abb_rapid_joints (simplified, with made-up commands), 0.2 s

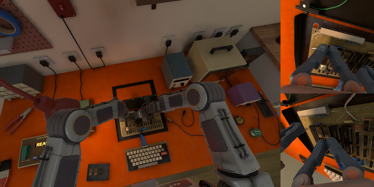R joints 97 3 18 92 -16 -6 2, 357 -24 54, 0 57 -82, 0 -82 -57, 0. L joints 100 -11 27 82 25 -17 8, 382 60 47, 0 0 -100, 0 -100 0, 0. Torso joints 528. Base. Camera 216 -12 786, 37 -8 -93, -20 -98 0
T_ROB_R: MoveAbsJ [97.4,2.7,18.1,91.8,-16.3,-6.1,1.6], v10, fine, tool0;
T_ROB_R: g_MoveTo 0.0;
T_ROB_L: MoveAbsJ [99.8,-11.1,26.6,81.6,25.4,-17.4,7.5], v10, fine, tool0;
T_ROB_L: g_MoveTo 0.0;
Set_torso [528.0];
Set_base [0.0,0.0,0.0];

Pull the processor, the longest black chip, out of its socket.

T_ROB_R: MoveAbsJ [95.7,2.4,17.9,90.2,-16.4,-5.9,1.4], v40, fine, tool0;
T_ROB_L: MoveAbsJ [98.0,-11.5,25.9,80.0,25.0,-16.9,7.2], v50, fine, tool0;
T_ROB_L: g_MoveTo 0.3;
Set_base [0.0,-0.2,0.0];
